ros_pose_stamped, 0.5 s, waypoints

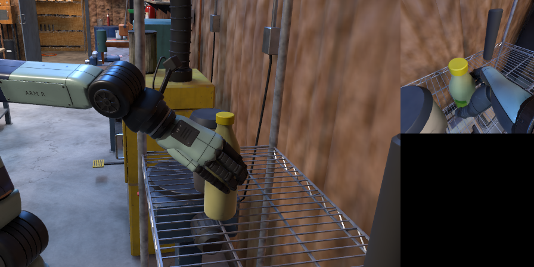R 445 -134 105, 50 39 -77, 62 -79 0, 83, tips 15 -2 124, 21 95 126, 3 95 125, -13 92 122, -28 92 108. Camera 265 -751 404, 21 92 -34, 98 -21 3
pose: {position: {x: 0.4447, y: -0.1341, z: 0.1048}, orientation: {x: -0.890, y: -0.308, z: -0.317, w: 0.109}}
gripper: {position: 0.0825}
thumb: {thumb_x: 0.0151, thumb_y: -0.0024, thumb_z: 0.1243}
index: {index_x: 0.0212, index_y: 0.0954, index_z: 0.1258}
middle: {middle_x: 0.0034, middle_y: 0.0949, middle_z: 0.1253}
ring: {ring_x: -0.0126, ring_y: 0.0918, ring_z: 0.1221}
little: {little_x: -0.0278, little_y: 0.0916, little_z: 0.1081}

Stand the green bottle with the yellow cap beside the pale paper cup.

pose: {position: {x: 0.4181, y: -0.1553, z: 0.1155}, orientation: {x: -0.890, y: -0.308, z: -0.317, w: 0.109}}
gripper: {position: 0.0828}
thumb: {thumb_x: 0.0152, thumb_y: -0.0026, thumb_z: 0.1243}
index: {index_x: 0.0211, index_y: 0.0957, index_z: 0.1257}
middle: {middle_x: 0.0039, middle_y: 0.0959, middle_z: 0.1253}
ring: {ring_x: -0.0125, ring_y: 0.0962, ring_z: 0.1220}
little: {little_x: -0.0277, little_y: 0.0960, little_z: 0.1067}
